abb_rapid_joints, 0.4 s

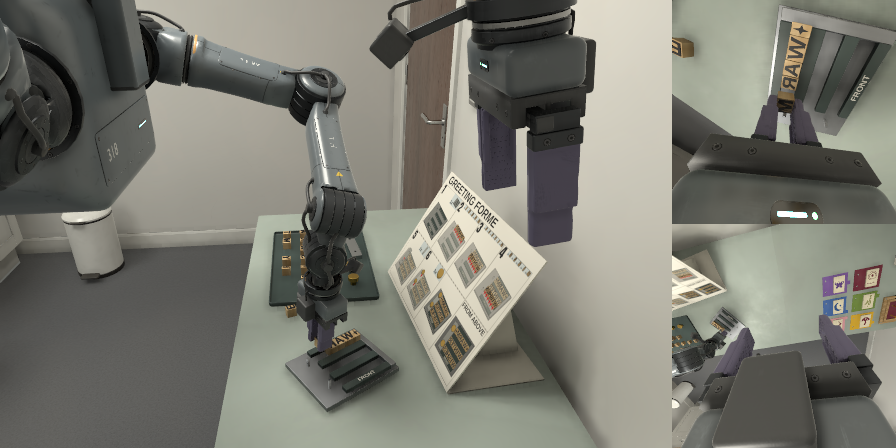R joints -26 141 33 97 -70 37 135, 512 -358 532, 15 -1 -99, -1 -100 1, 94. L joints 74 9 -115 93 -70 -14 28, 347 52 64, -7 12 -99, 54 -83 -14, 21. Torso joints 699. Base. Camera 348 -714 697, 4 89 -45, 100 -6 -2
T_ROB_R: MoveAbsJ [-26.0,141.5,32.6,97.4,-69.8,37.4,134.5], vmax, fine, tool0;
T_ROB_R: g_MoveTo 94.0;
T_ROB_L: MoveAbsJ [74.2,9.2,-115.2,92.9,-70.2,-13.5,27.7], vmax, fine, tool0;
T_ROB_L: g_MoveTo 21.1;
Set_torso [699.3];
Set_base [0.0,0.0,0.0];

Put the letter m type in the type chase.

T_ROB_L: MoveAbsJ [72.5,8.5,-116.2,90.1,-68.5,-14.2,25.8], vmax, fine, tool0;
T_ROB_L: g_MoveTo 12.2;
Set_base [0.0,-0.2,0.0];
